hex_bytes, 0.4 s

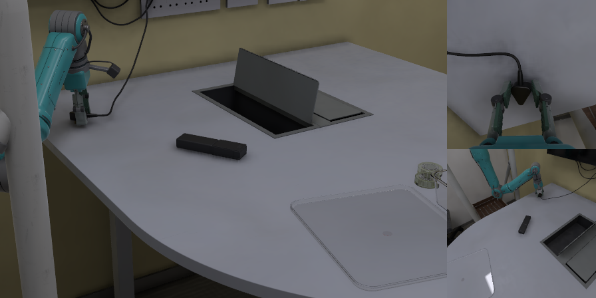R -343 622 1643, 4 98 19, -1 19 -98, 39. Camera 1398, 0 40 92, 100 -1 0

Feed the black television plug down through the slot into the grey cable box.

8127EC7C983680E7A8BA9
